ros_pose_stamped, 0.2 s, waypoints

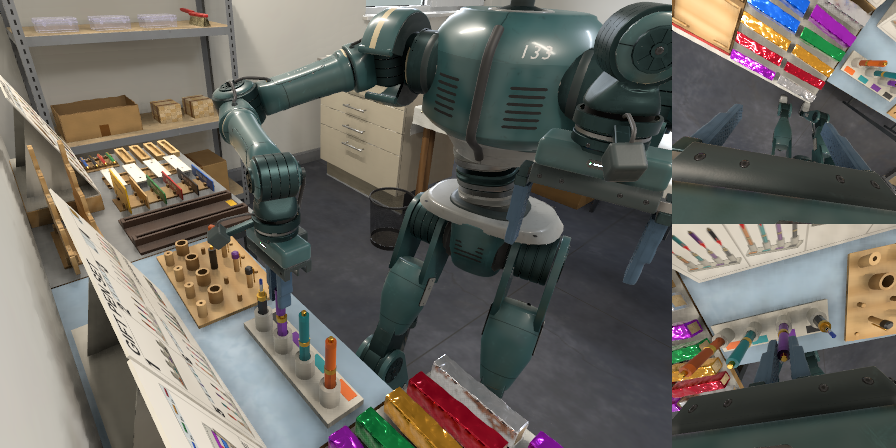R 459 -158 907, 1 0 -100, -26 -97 0, 15. L 371 200 1101, 0 0 -100, 0 -100 0, 110. Base. Camera 837 224 1355, -70 -51 -51, -60 80 2
right_pose: {position: {x: 0.4586, y: -0.1583, z: 0.9072}, orientation: {x: 0.991, y: -0.131, z: 0.003, w: 0.001}}
right_gripper: {position: 0.0150}
left_pose: {position: {x: 0.3712, y: 0.2003, z: 1.1012}, orientation: {x: 1.000, y: 0.001, z: 0.000, w: 0.000}}
left_gripper: {position: 0.1100}
base: {forward: 0.0000, left: 0.0000, turn_left: 0.000}

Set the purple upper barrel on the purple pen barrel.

right_pose: {position: {x: 0.4589, y: -0.1577, z: 0.9019}, orientation: {x: 0.991, y: -0.131, z: 0.003, w: 0.001}}
right_gripper: {position: 0.0000}
left_pose: {position: {x: 0.3714, y: 0.2003, z: 1.1012}, orientation: {x: 1.000, y: 0.001, z: 0.000, w: 0.000}}
